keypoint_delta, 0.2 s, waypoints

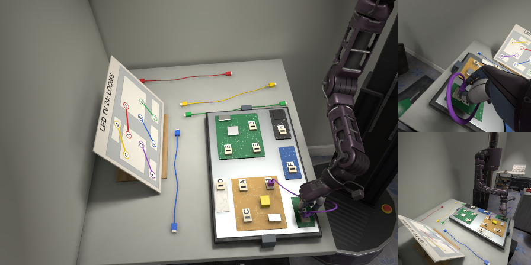R 264 958 454, 0 96 -27, -100 -1 -5, 1, tips 13 35 104, 13 60 105, 5 37 53, -8 36 47, -18 35 43. Base. Camera 1040, -5 78 63, 100 6 0

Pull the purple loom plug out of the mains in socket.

R500503496496499501505500502t502521490i502477493r500500500l501499500 B500499501
